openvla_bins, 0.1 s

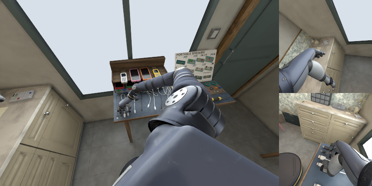R -113 159 746, 3 91 42, -99 9 -13, 8, tips 18 30 107, 18 64 108, 6 44 74, -10 40 66, -21 39 60. L -479 -11 319, 0 65 76, 79 46 -39, 96, tips 15 12 123, 21 -106 124, 4 -106 125, -13 -107 122, -28 -104 102. Base. Head -53 50. Camera 690, 0 -65 -76

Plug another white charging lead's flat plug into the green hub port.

128 128 128 128 128 128 22 128 128 128 128 128 128 128 128 128 128 128 128 128 128 128 128 128 128 128 128 128 255 128 128 128 128 128 128 128 128 128 128 128 128 128 128 128 128 128 128 128 128
